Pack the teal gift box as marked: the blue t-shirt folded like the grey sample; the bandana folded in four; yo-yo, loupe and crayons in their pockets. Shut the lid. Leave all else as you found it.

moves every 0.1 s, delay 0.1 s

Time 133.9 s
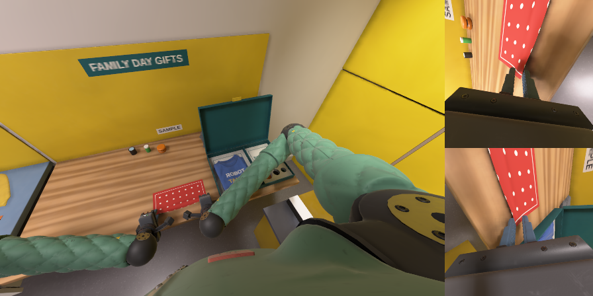C548 R474679323477568570478427564015e578617367 L420679306477568570522573436017e315601251 E482548

R503494493493500498504e505493503 L503496494494500498505
R502491497491500497500e505489504 L502497497496500499500
R501488499491500497500e507488505
R501491499494500498500e506492503
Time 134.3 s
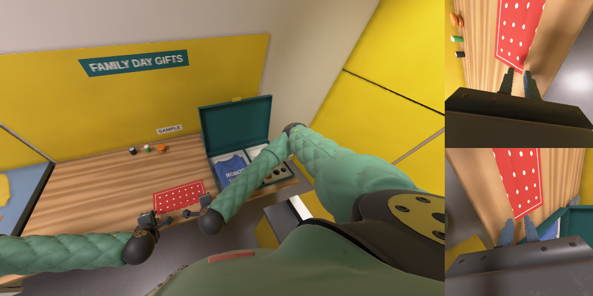C548 R475676321480576562476435572022e579616368 L421678303479574564523567430022e314599250 E482548

Re503496502
hold
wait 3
R501500500
hold
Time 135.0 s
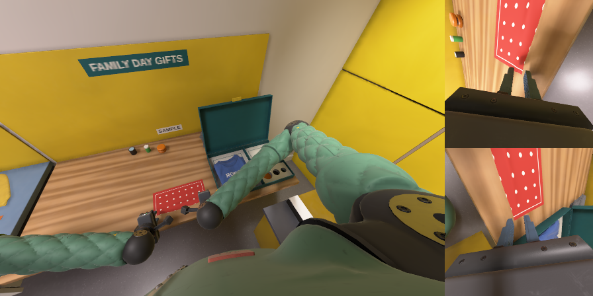C548 R475674321481580558475439575022e580614368 L421678303479574564523567430022e315599250 E482548

hold
hold
R501496500497502501503 L501498502496501500503
R500493500494504501505 L500496505492502499505
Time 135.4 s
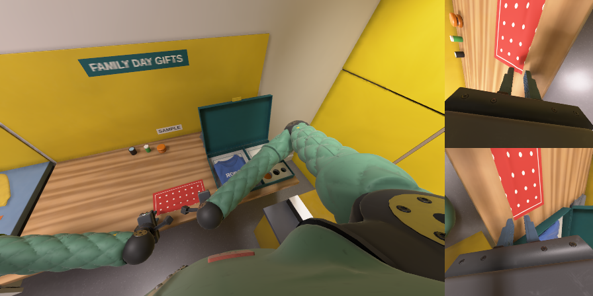C548 R475674321481580557475440576022e580614368 L421678303479575563523567429022e315599250 E482548

R500491501493505501500 L499493508489503499500
R499489501492505501503 L498490509487504499503e495474510
R499489501491506501500 L497489510487505499500e495471511
R498490500491507502500 L498489511487505499503
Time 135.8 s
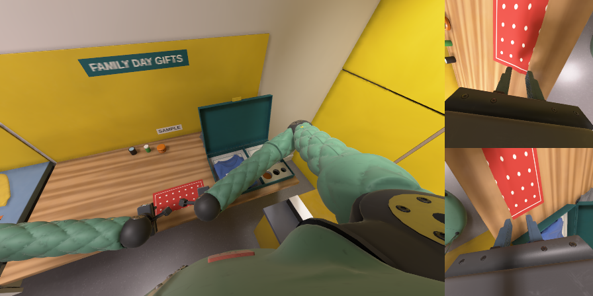C548 R474671322484586549482448584030e583613368 L420675307483584551520553418030e313592253 E482548

R498494499492508503500 L499491511488508499500
R497496499493511503505 L499491511490511500500
R496497499494512504500 L500492513491513500500
R495496499494513504500e500507496 L501493514491514500505
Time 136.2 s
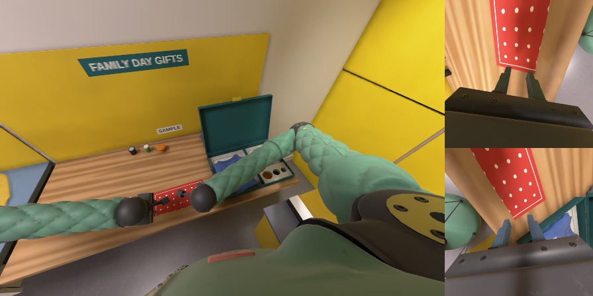C548 R473668321487590541496458591035e585615366 L419671312490592538509539408033e311581256 E482548

R494497498494513504500 L502493516491514500500
R493498498494513505505 L503493516491514501500
R493498498494514505500 L505493516491514500500
R493497497493514505500 L506493516491514500505e506480522
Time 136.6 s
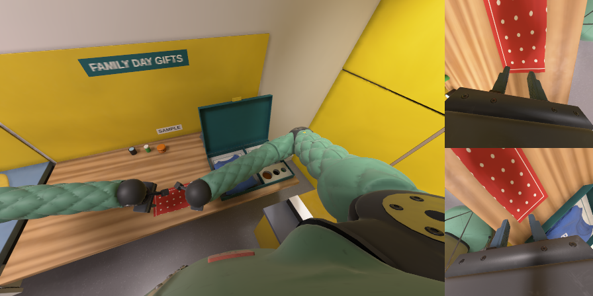C548 R470668321488593535517467593040e585619364 L420669319496596527489526404038e312573262 E482548

R492497497493514505500 L506494515491514500500e508480524
R491498497494513504505 L507495514491514501500
R491499497494513504500 L507497512491514501500
R491499496494514505500 L508497511491514500503
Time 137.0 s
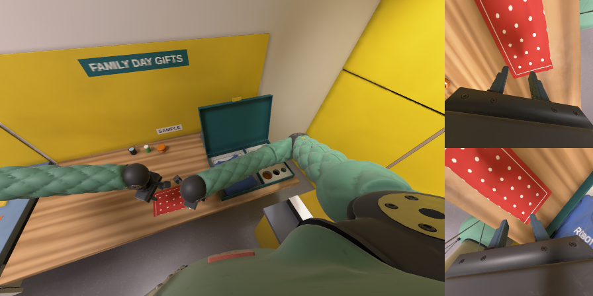C548 R465667320489595528537478590045e583625361 L422668325500599514469514406043e315565271 E482548

R491499497495514504500 L508499509493515499500
R490501497497515503500e490513494 L510500509495516498500
R488503497498516503500e487514493 L511502508495518498500
R488504496498516503503e487516491 L513504509495518498500
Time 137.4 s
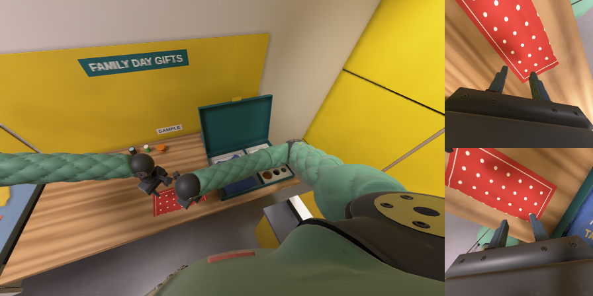C548 R461668319489596524557486581045e580632357 L425668329504600504448505415046e319561278 E482548

R487505496497517503500 L515505510495518498500
R486506496497517503500 L515506510495519498503
R486506496497517503500 L515506509495519498500
R486507496498516503500 L515506508495518498500e518501525
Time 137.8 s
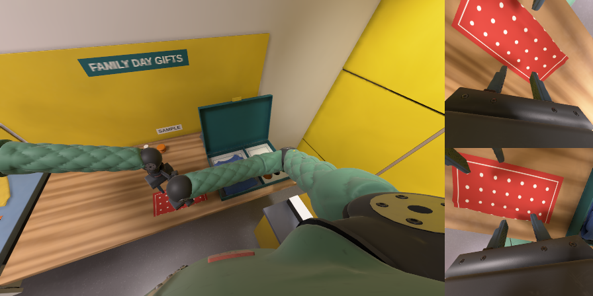C548 R455671318491597522576492565048e574640352 L431671333507600495427501432049e324560288 E482548

R487507496498516503500 L515506507496517498500e517502523
R488506496498515502500 L513506507496516498500e515503520
R490505496498514502500 L512506506496515498500
R491504498498512503500 L510505505496514498500
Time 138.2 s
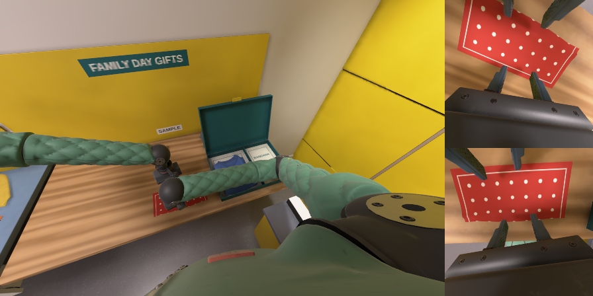C548 R449674316493598521589497546048e568648346 L436674337507599486412500452049e331561296 E482548

R494503498498511502500 L508503503497513498500
R497502498499509502500 L505501501497510499500
R499500499500505501500 L503500500498506500500
L502499500
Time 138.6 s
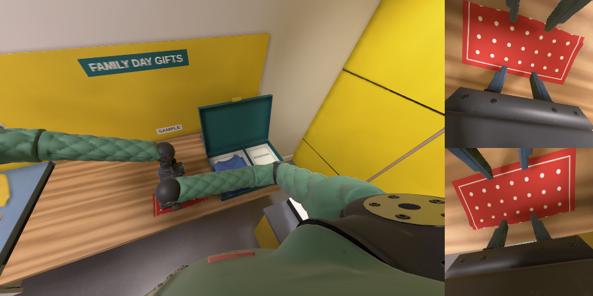C548 R447676316493598519595500532048e566653341 L439676338507598480405500468049e335562301 E482548

hold
hold
Re500496505
Re499487515
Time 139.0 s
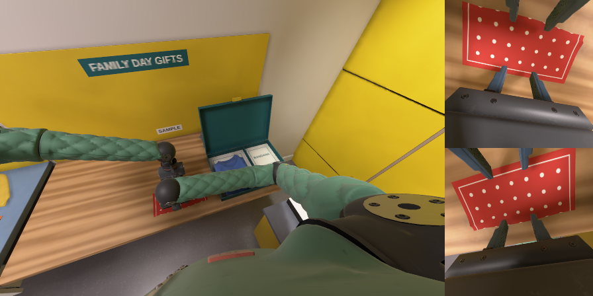C548 R446676316494598519595500531048e566653341 L439676338506598480405500469049e336562302 E482548

Re498477523
Re497471527
Re497471526
Re496471526
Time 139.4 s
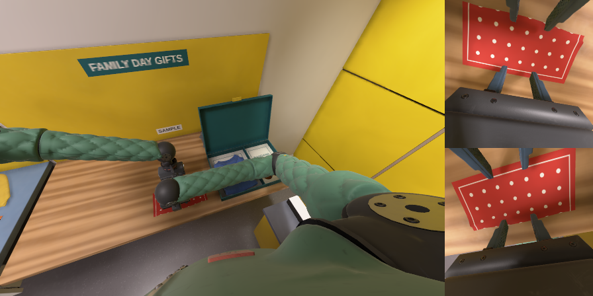C548 R446676316494598520595500531048e565645349 L439676338506598480405500469049e336562302 E482548

R501498499e495470525
Re494469524
Re494468522
Re493467522
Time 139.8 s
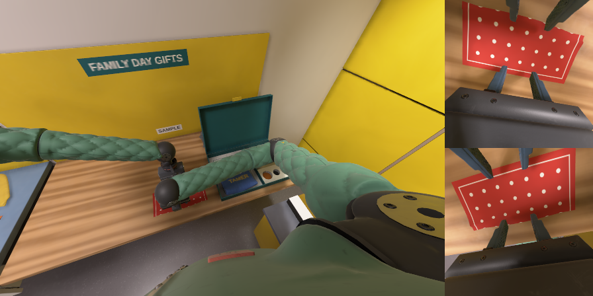C548 R446675315493598520595500531048e562632359 L439675338506598480405500469049e336562302 E482548

Re492467521
Re491468519
Re490466519
Re489465518
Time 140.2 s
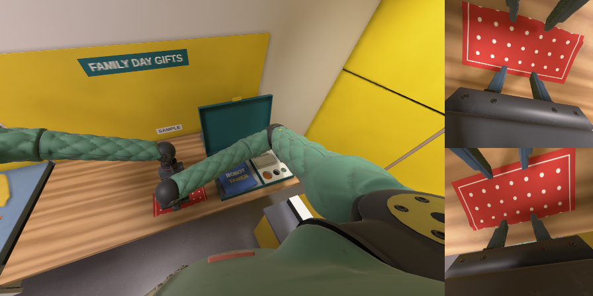C548 R446675315493598520595500531048e558619368 L439675338506598480405500469049e336562302 E482548

Re489464517
Re488464515
Re487464514
Re486465512 L501499499
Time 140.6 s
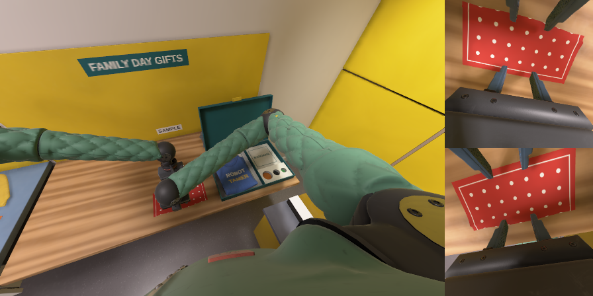C548 R446675315493598520595500531048e552604375 L439675338506598480405500469049e336562302 E482548

Re485464511
Re486466509
hold
Re498492502
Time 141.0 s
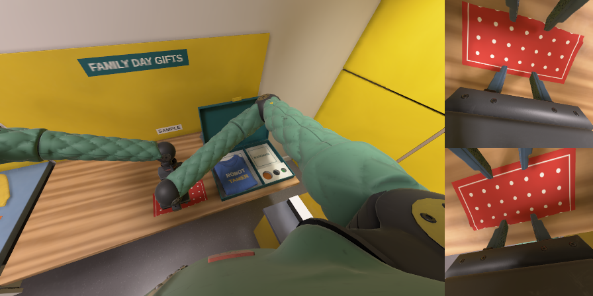C548 R446676315493598520595500532048e545589380 L439676338506598480405500469049e336562302 E482548

hold
hold
hold
L501499499
R501501499 L501501499
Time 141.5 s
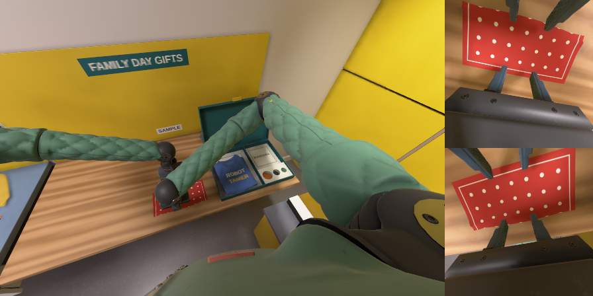C548 R447675315494598519595500531048e543587380 L439675338506598480405500469049e336562302 E482548

R501504499 L501504499
R501508500 L501508499
R501510500 L501510499
R501511499 L501511499e504507504
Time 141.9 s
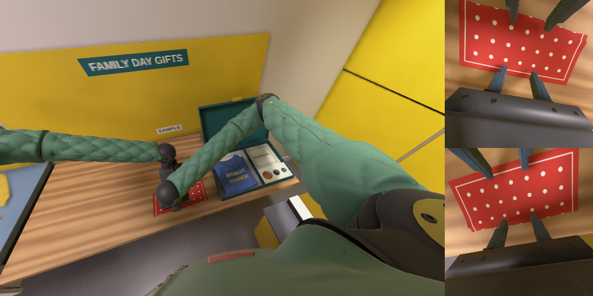C548 R447678316494598520595500531048e544589380 L439678338506598480405500469049e336563302 E482548

R501511498 L501510499
R501508499 L501508500
R501505499e501501500 L501505500
R501502500 L501502499
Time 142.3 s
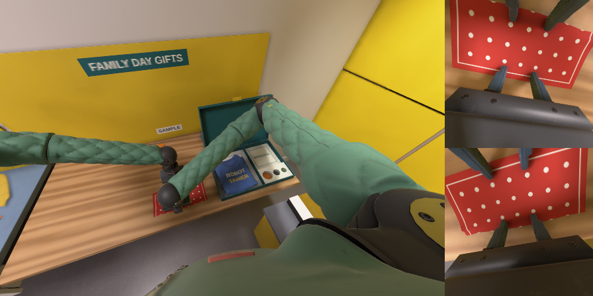C548 R446682315494598519595500531048e544592379 L439682338506598480405500469049e337565303 E482548

hold
hold
hold
R501501499500501500491 L501502499500500500490
hold
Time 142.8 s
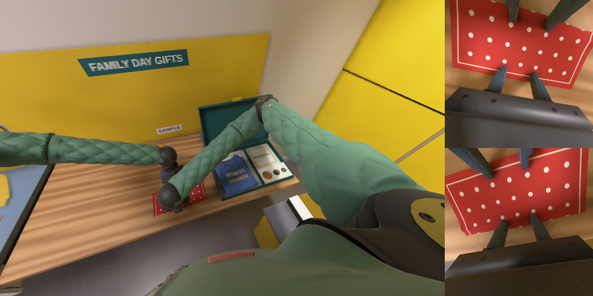C548 R446683316493598519595500532048e543591379 L439683338506598480405500469049e337566303 E482548

hold
hold
R501501500500500500490 L501502499500500500490
hold
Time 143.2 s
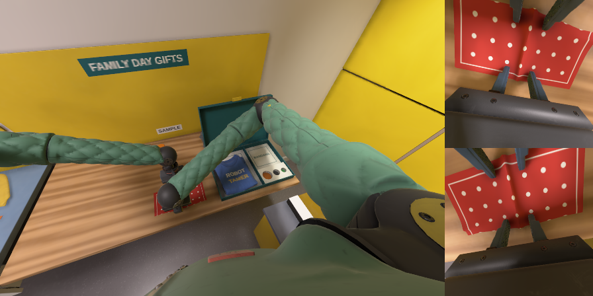C548 R446683316494598519595500531039e543592379 L439683338507598480405500469039e337566303 E482548

hold
hold
R501501500500500500490 L500502499500500500490
hold
hold
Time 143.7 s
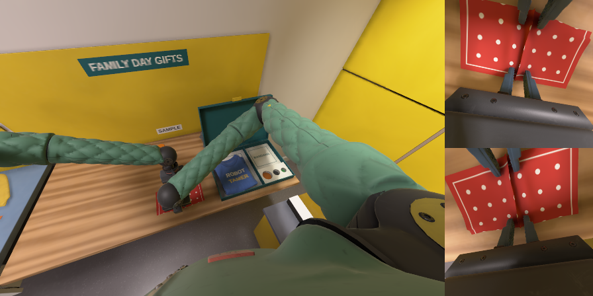C548 R446683316494598519595500531020e543592379 L439683338507598480405500469020e337566303 E482548

hold
R502501500500500500490 L501502499500500500490
hold
hold
